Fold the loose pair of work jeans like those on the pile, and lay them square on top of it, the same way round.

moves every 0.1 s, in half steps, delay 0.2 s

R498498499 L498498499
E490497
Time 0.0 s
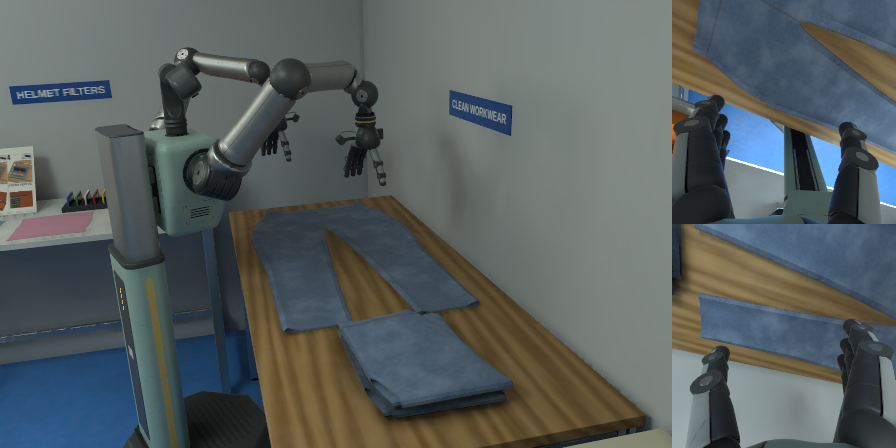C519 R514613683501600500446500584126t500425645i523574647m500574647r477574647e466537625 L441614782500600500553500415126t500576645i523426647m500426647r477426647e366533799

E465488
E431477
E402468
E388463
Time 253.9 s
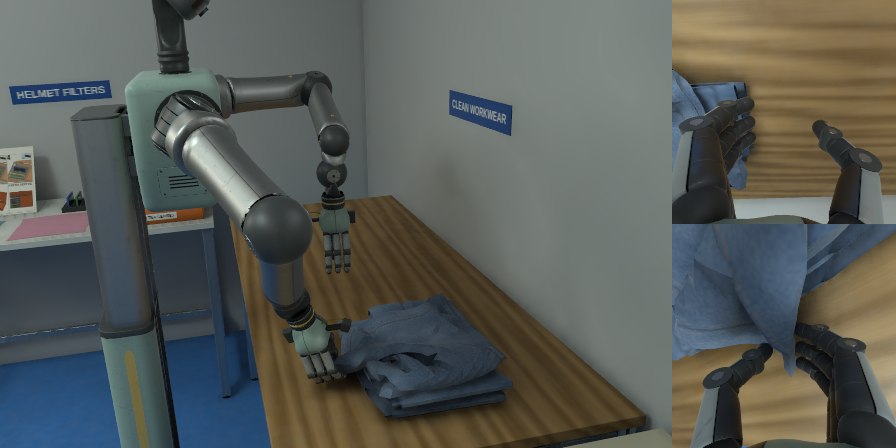C519 R486683540537590523486530406021t500481645i523519647m500519647r477519647e470574456 L490651616500600500491500600067t500543645i523458647m500459647r477459647e478549681

R498498502t500504500i500494500m500495500r500495500
Rm500495500r500495500
Rt500504499i500498499m500499499r500498499
Rt500508497i500496498m500497498r500496498
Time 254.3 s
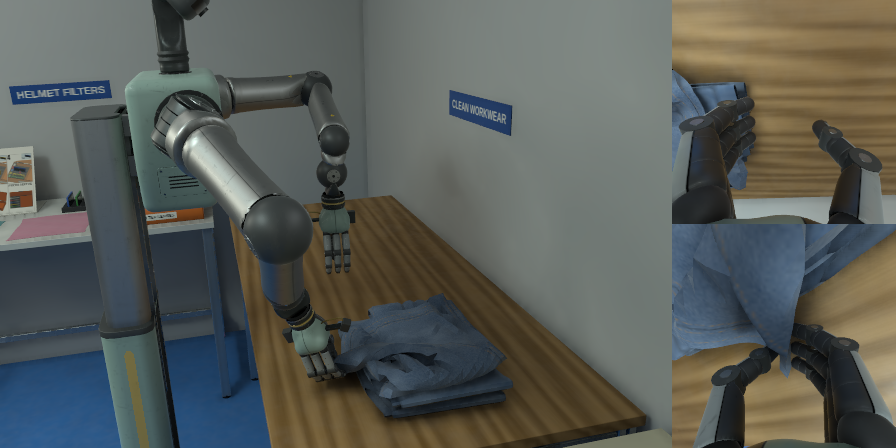C519 R486683540537590523486530406009t500487645i523513647m500513647r477514647e470574456 L490651616500600500491500600067t500543645i523458647m500459647r477459647e478549681

Rt500510496i500496498m500496498r500496498
Rt500514494i500493498m500493498r500493498
Rt500517491i500491497m500490497r500491497
Ri500492497
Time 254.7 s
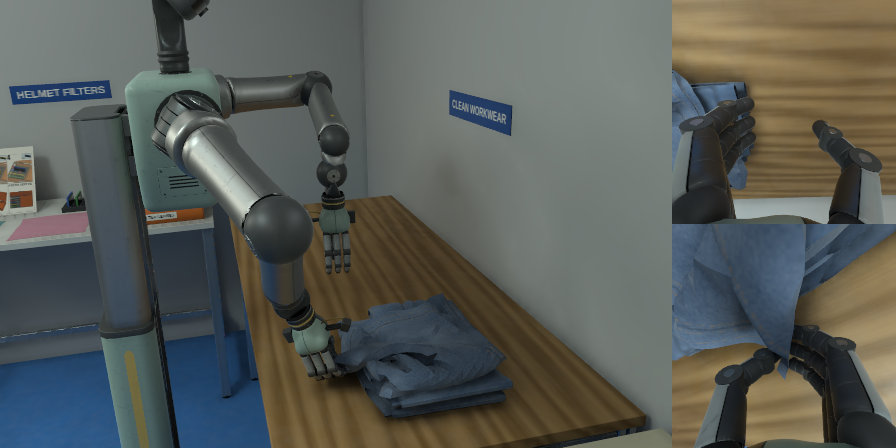C519 R486683540537590523486530406002t500492643i523510645m500512645r477510645e470574456 L490651616500600500491500600067t500543645i523458647m500459647r477459647e478549681

Rt500515492m500488496r500494498
Rt500515492i500495498
hold
Rm500486495
Rr500498499
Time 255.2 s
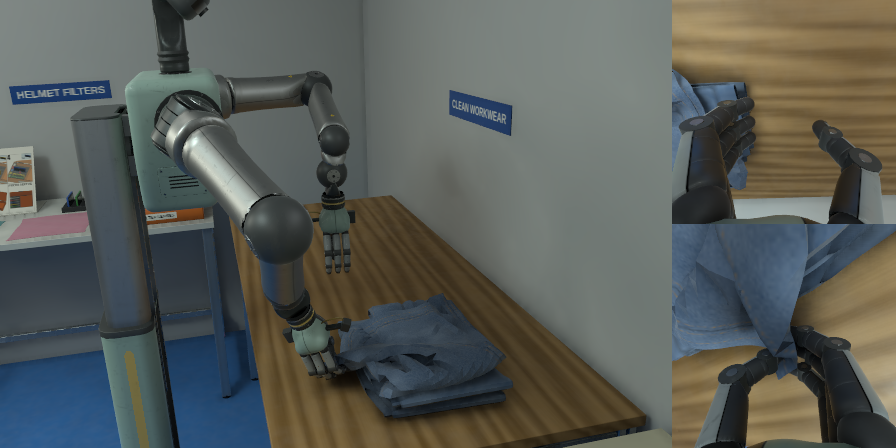C519 R486683540537590523486530406000t500496642i523503643m500514646r477502643e470574456 L490651616500600500491500600067t500543645i523458647m500459647r477459647e478549681

Rt500515492i500496499
hold
Rr500498499
Rm500485495r500497499
Rt500515491
hold
Ri500496498
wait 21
R499492504500502502500
R499484504499504504500
R501474504499506506500
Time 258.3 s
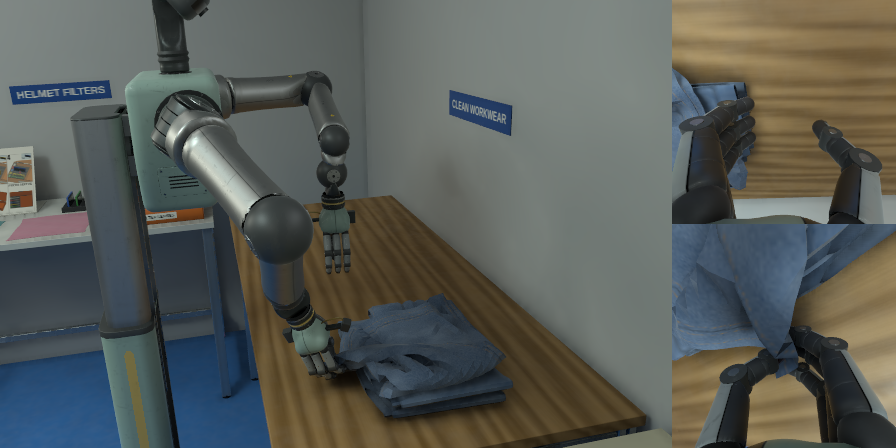C519 R486683540537590523485530406000t500496642i523502643m500514647r477501642e470574456 L490651616500600500491500600067t500543645i523458647m500459647r477459647e478549681

R501468504500506508500t500515491
R501466504500508510500
R503466505498508510500
R505466507498508510500
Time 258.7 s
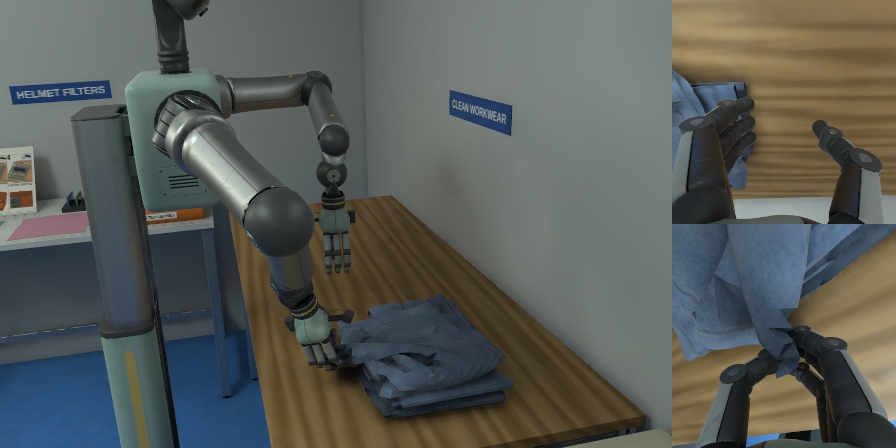C519 R486676540533592521478529407000t500497642i523501643m500514647r477501642e471570456 L490651616500600500491500600067t500543645i523458647m500459647r477459647e478549681

R504466509498508510500
R505466507498508510500
R505466507498508508500m500484494
R505468507496508507500
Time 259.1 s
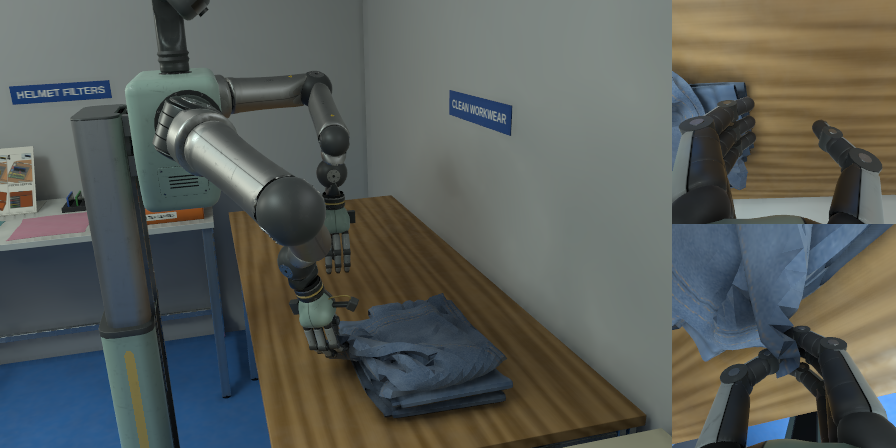C519 R488670542528594519472526408000t500497642i523500643m500515647r477501642e475568457 L490651616500600500491500600067t500543645i523458647m500459647r477459647e478549681

R504468509496510509500
R508466512498510510500
R508466512498510510500
R507466514496510507500
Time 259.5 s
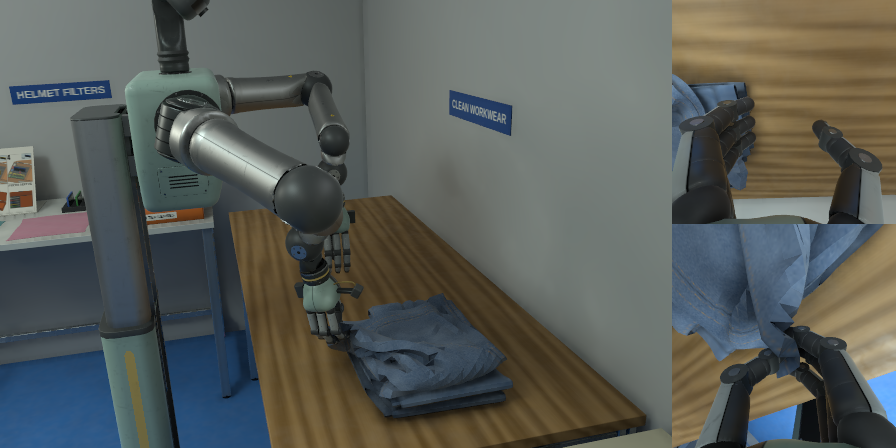C519 R489662544522596516464523410000t500497642i523500643m500515647r477501642e483564463 L490651616500600500491500600067t500543645i523458647m500459647r477459647e478549681

R507466516496510507500e541474537
R509466516496512507500e538474534
R511468517496512507500
R510472519496510509500
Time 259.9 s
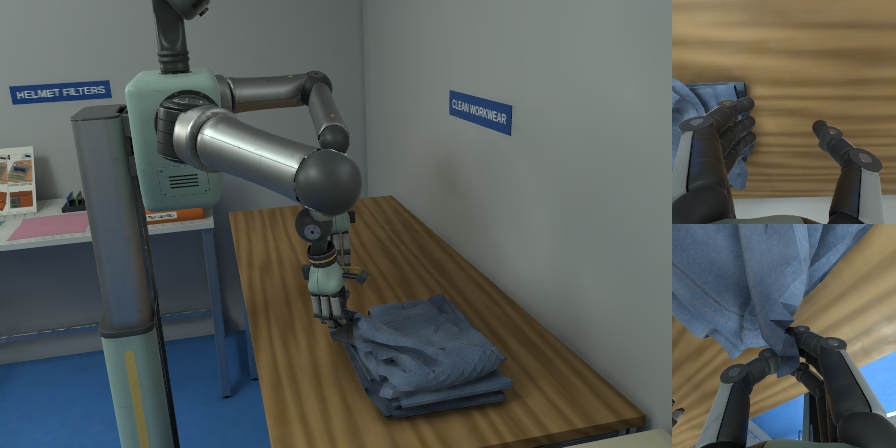C519 R491656546518598513456519412000t500497642i523500643m500515647r477501642e488560468 L490651616500600500491500600067t500543645i523458647m500459647r477459647e478549681

R512474519498510510500
R514476521498512508500
R516480524496512507500
R515482528494512507500e535472546
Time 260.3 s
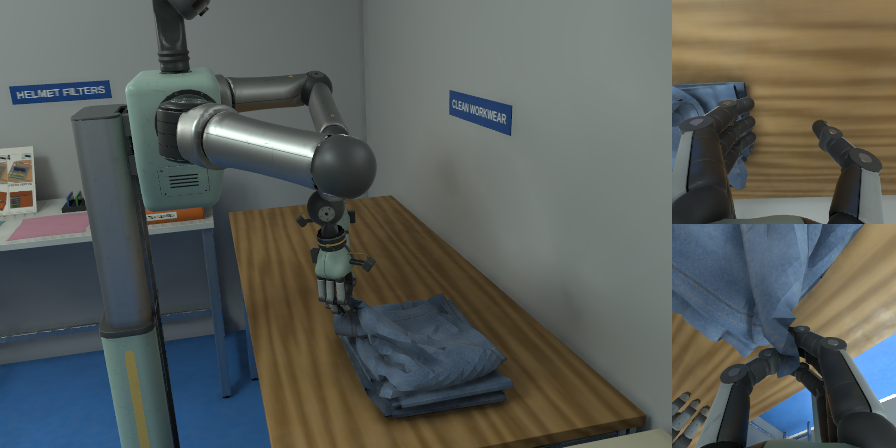C519 R494650550512599510448515416000t500497642i523500643m500515647r477501642e494556474 L490652616500600500491500600067t500543645i523458647m500459647r477459647e478549681

R516480530494512507500e537458550
R517480534496512507500e530458551
R519482535496512507500e526464552
R521484535496512507500e523472548
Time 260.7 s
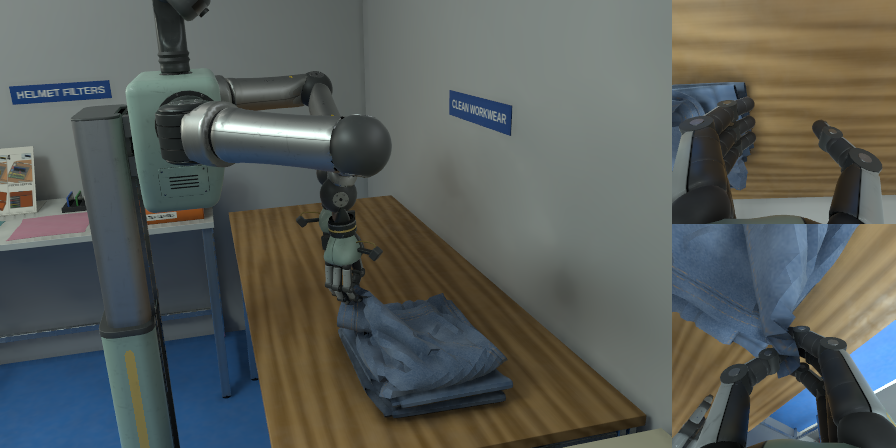C519 R498646556507600505440509421000t500497642i523500643m500515647r477500642e501550483 L490651616500600500491500600067t500543645i523458647m500459647r477459647e478549681

R521484535496512507500e519482545
R523486537496512507500e519478547
R523490535496512507500e517474548
R524492533494512507500e516480550
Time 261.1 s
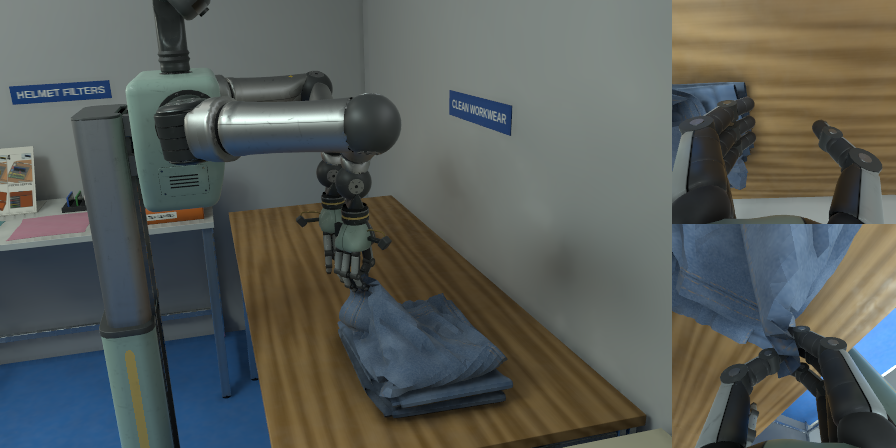C519 R503643563501600502432502426000t500497642i523500643m500515647r477500642e506544493 L490652616500600500491500600067t500543645i523458647m500459647r477459647e478549681

R522494533496512507500
R522498531496512507500
R525502530496514507500
R526504530497514505500
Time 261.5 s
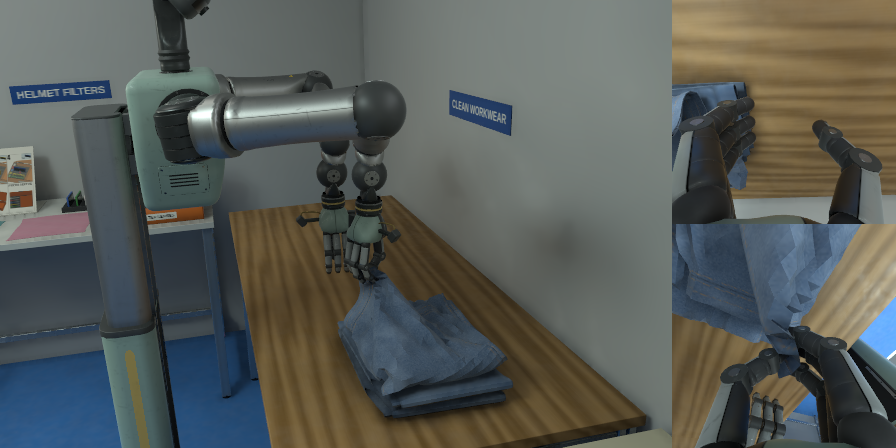C519 R509642571494600499425495434000t500497642i523500643m500515647r477500642e509540505 L489652616500600500491500600067t500543645i523458647m500459647r477459647e478549681

R526506530497512505500
R528510530496512507500e509498547
R528512530498512508500e506490550
R529510528498512508500e505498546
